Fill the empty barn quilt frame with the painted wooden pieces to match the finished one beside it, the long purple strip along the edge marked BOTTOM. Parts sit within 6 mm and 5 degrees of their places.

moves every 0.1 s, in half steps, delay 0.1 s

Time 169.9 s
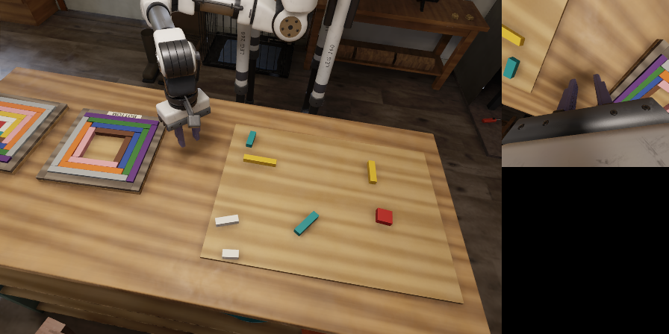C553 R470645377499600500425499434030e441593462

R582502498501462498500
R582504498501462498500
R582506498500462500500
R582508498498462499500
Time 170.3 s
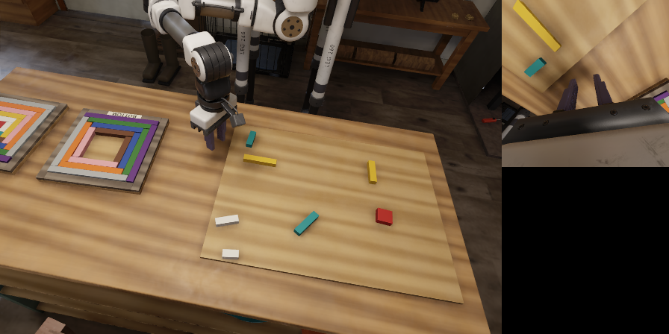C553 R487646376500600500447500415030e442593454

R580510497498462499500
R580512497501462498500
R573516497501464498500
R563522497500470500500
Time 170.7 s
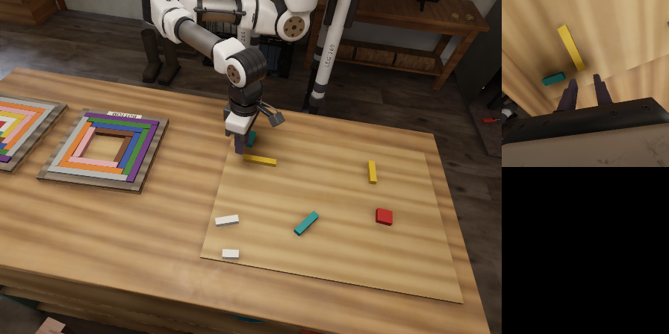C553 R504648376500600500472500404030e445594443

R544526498500482500500
R527526499
R513516499
hold
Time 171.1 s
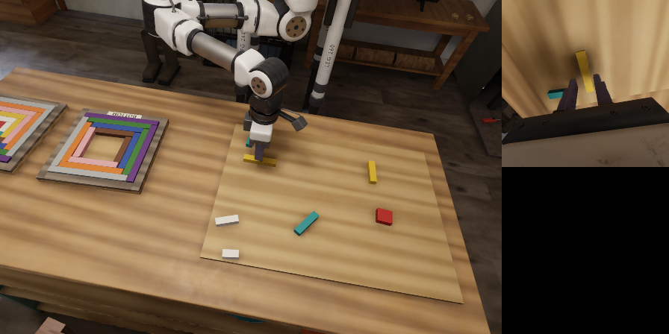C553 R512653375500600500483500401030e446596438

hold
hold
R498508499
R499514498500498500500
R499518498
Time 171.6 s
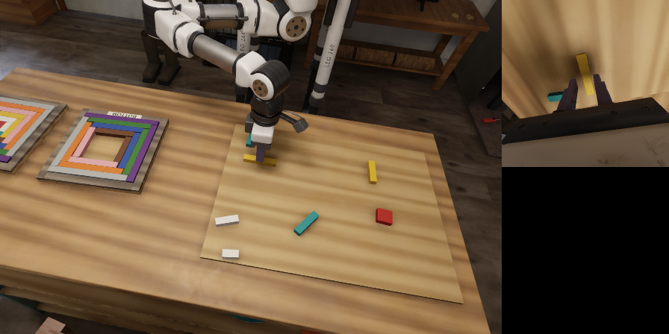C553 R513654375500600500483500401030e446596438

R501516498
R501514498
R500510500
R500506500
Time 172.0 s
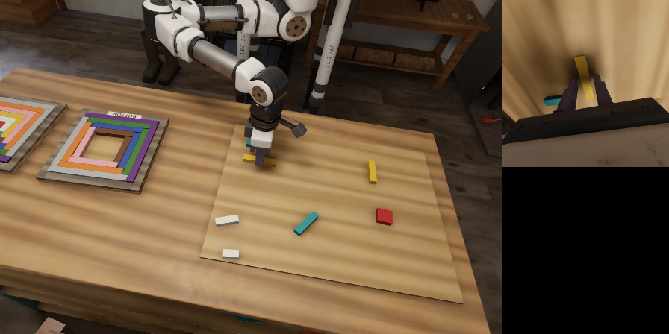C553 R513657375500600500484500401030e446598437

hold
hold
R500500500500500500478
hold
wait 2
